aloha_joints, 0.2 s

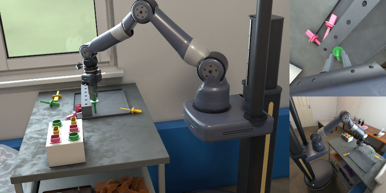R joints 32 56 61 0 63 2, 546 -297 96, 0 0 -100, -55 -84 0, 26. Torso joints 519. Base. Camera 588 1259 683, -17 -92 -36, -98 20 -4
[0.550, 0.978, 1.072, 0.001, 1.096, 0.028, 0.23, 0.519, 0.000, 0.000, 0.000]

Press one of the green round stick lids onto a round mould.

[0.550, 0.991, 1.078, 0.001, 1.074, 0.028, 0.23, 0.519, 0.000, 0.000, 0.000]
